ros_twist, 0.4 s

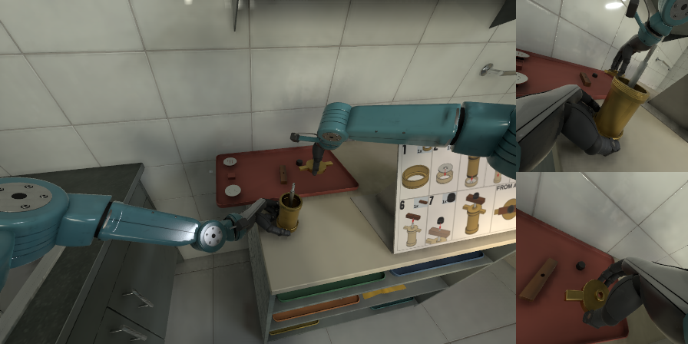R 630 -290 78, 0 0 -100, 87 -50 0, 58, tips 15 9 125, 24 82 125, 6 82 125. L 480 -147 13, -23 -88 -42, -97 26 -1, 37, tips 14 -10 124, 14 -77 125, 6 -45 62. Base. Head -10 40. Camera 183 -15 455, 75 -13 -64, -17 -98 0

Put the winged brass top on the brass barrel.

right_twist: {linear: {x: -0.102, y: 0.094, z: 0.105}, angular: {x: 0.01, y: 0.01, z: 0.72}}
right_gripper: {position: 0.043}
right_thumb: {thumb_x: 0.000, thumb_y: 0.000, thumb_z: 0.000}
right_index: {index_x: 0.000, index_y: 0.000, index_z: 0.000}
right_middle: {middle_x: 0.000, middle_y: 0.000, middle_z: 0.000}
left_twist: {linear: {x: 0.000, y: 0.000, z: 0.000}, angular: {x: 0.00, y: 0.00, z: 0.00}}
left_gripper: {position: 0.022}
left_thumb: {thumb_x: 0.000, thumb_y: 0.000, thumb_z: 0.000}
left_index: {index_x: 0.000, index_y: 0.000, index_z: 0.000}
left_middle: {middle_x: 0.000, middle_y: 0.000, middle_z: 0.000}
cmd_vel: {linear: {x: 0.000, y: 0.000}, angular: {z: 0.000}}
head: {pan: 0.00, tilt: 0.00}
